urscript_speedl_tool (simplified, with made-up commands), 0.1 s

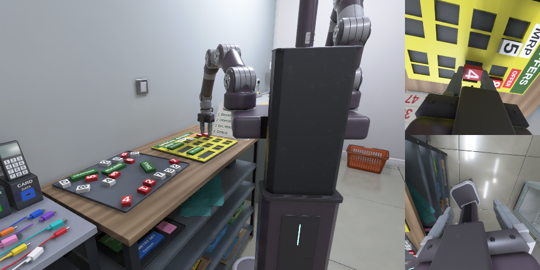R 582 218 1088, 0 100 0, 95 0 -30, 94. L 14 403 1339, 0 100 0, -82 0 57, 42. Base. Camera 457, -1 30 96, 100 2 0

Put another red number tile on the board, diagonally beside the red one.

right: speedl(in_tool([0.000, 0.000, 0.000, 0.00, 0.00, 0.00]), a=5)
right: rq_move(0)
left: speedl(in_tool([0.001, 0.009, 0.015, 0.00, 0.00, 0.00]), a=5)
left: rq_move(169)
set_base([0.000, 0.000, 0.00])
